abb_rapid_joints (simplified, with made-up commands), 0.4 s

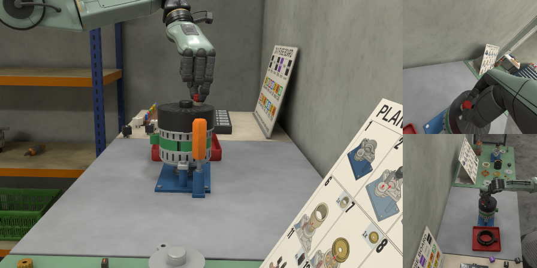R joints 5 25 79 -38 -100 80, 640 -169 198, 1 0 -100, -6 -100 0, 8, tips 18 37 148, 21 74 150, 9 53 79, -13 50 70. Torso joints 817. Base. Camera 238 -950 323, 45 86 -25, 89 -46 2
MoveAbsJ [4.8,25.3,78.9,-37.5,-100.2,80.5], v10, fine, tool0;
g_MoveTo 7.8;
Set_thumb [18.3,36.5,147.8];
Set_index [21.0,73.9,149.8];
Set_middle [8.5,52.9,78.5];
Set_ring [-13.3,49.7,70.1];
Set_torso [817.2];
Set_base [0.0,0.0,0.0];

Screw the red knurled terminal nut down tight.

MoveAbsJ [5.0,34.2,64.2,-35.9,-110.7,103.9], v150, fine, tool0;
g_MoveTo 9.0;
Set_thumb [19.1,36.2,148.0];
Set_index [21.0,74.8,149.8];
Set_middle [8.6,53.0,80.2];
Set_ring [-13.3,49.9,71.6];
Set_base [0.1,0.0,0.0];
